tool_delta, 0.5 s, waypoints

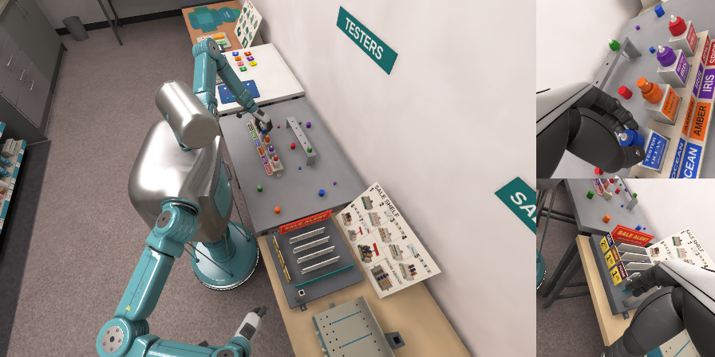R -73 927 54, 0 100 0, 54 0 84, 96, tips 15 -12 123, 21 106 124, 4 106 125. L -45 1019 1028, 1 100 0, -96 1 28, 20, tips 16 -28 124, 24 -63 126, 6 -64 126. Base. Camera 1114, -2 83 56, 100 2 0

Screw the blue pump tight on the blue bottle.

R500500499500500500500 L501501501499500543484t500488497i499507498m500507497 B499500500
